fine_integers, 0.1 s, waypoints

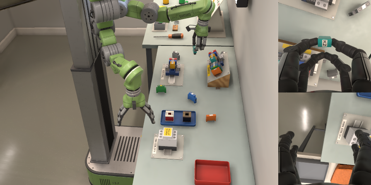R 240 -493 146, 0 0 -100, 98 19 0, 126, tips 18 -74 147, 18 74 147, -18 74 147, -18 -74 147. L 495 156 128, -13 -3 -99, -26 96 1, 21, tips 18 18 145, 18 -19 146, -18 -5 146, -18 5 146. Base. Camera 487 -1551 1142, -16 77 -62, 99 15 -7
24039,-49316,14569,-19978,-24207,3,12610,1842,-7386,14666,1842,7368,14672,-1842,7368,14672,-1842,-7368,14672,49537,15551,12753,3995,-29807,180,2112,1800,1829,14538,1842,-1883,14555,-1842,-463,14568,-1842,451,14557,0,0,0

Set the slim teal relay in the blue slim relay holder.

24054,-49310,14540,-19894,-24321,1,12610,1842,-7381,14668,1842,7362,14674,-1842,7362,14674,-1842,-7362,14674,45994,11586,12710,-3892,-29706,-300,688,1800,-942,13015,1942,2213,12153,-1842,3455,11508,-1842,-3452,11500,-9,-9,0
